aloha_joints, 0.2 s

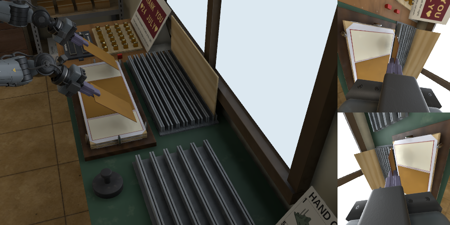R joints 3 36 -65 96 36 -40 132, 419 -183 207, 73 0 -68, -68 0 -73, 1. L joints -21 -9 -3 94 8 -26 80, 434 182 195, 72 1 -69, 69 0 72, 1. Torso joints 757. Base. Camera 325 -1298 1021, 23 74 -64, 95 -30 0
[-0.367, -0.152, -0.058, 1.636, 0.131, -0.458, 1.394, 0.01, 0.055, 0.635, -1.131, 1.675, 0.623, -0.707, 2.312, 0.01, 0.757, 0.000, 0.000, 0.000]

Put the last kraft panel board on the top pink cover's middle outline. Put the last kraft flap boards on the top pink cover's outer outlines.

[-0.370, -0.138, -0.045, 1.517, 0.086, -0.232, 1.436, 0.00, 0.063, 0.560, -1.186, 1.488, 0.727, -0.519, 2.326, 0.00, 0.757, 0.000, 0.000, 0.000]
